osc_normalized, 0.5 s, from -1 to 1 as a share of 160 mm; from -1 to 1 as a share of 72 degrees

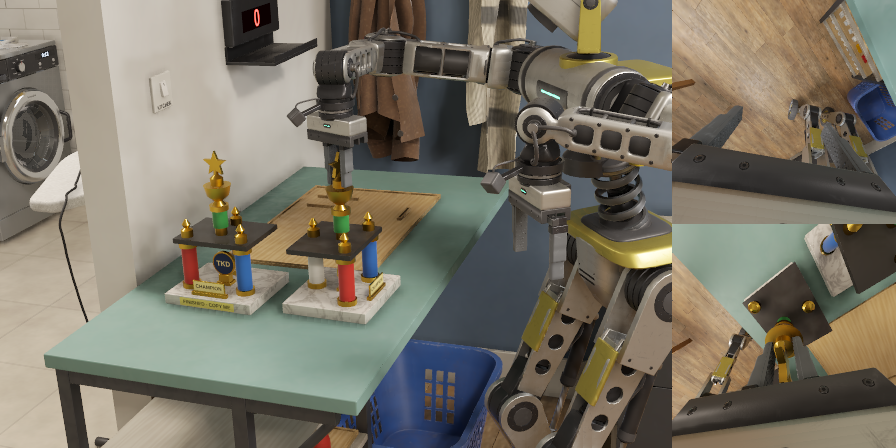R 490 -100 248, -1 0 -100, 51 -86 0, 25. L 307 350 229, 0 0 -100, 0 -100 0, 110. Base. Camera 937 1616 793, -23 -91 -34, -96 26 -5

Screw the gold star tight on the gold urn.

[-0.003, -0.002, -0.001, -0.004, 0.000, -0.697, 0.99, 0.000, 0.000, 0.000, 0.000, 0.000, 0.000, -1.00, 0.000, 0.000, 0.000]
